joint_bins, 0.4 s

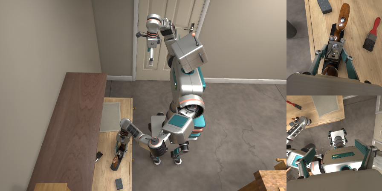R joints 155 -6 -101 48 -100 163 172, 342 36 650, 0 0 -100, 0 -100 0, 144. L joints 89 51 -114 106 -156 106 99, 543 444 34, 18 49 -85, 94 -35 0, 56. Torso joints 354. Camera 464 1065 1474, -6 -64 -76, -100 3 6

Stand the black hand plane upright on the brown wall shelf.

128 127 127 127 128 128 127 255 141 131 129 134 132 138 118 83 128
